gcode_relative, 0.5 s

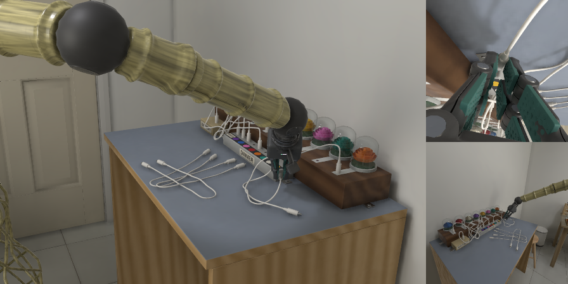R 911 -278 66, 19 58 -79, -95 32 0, 11. Base. Camera 459 -1414 591, 22 91 -35, 97 -23 1

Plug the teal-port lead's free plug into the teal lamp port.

G91 G1 X15.9 Y3.6 Z59.1 A-17.0 B5.0 C35.5 S0.0
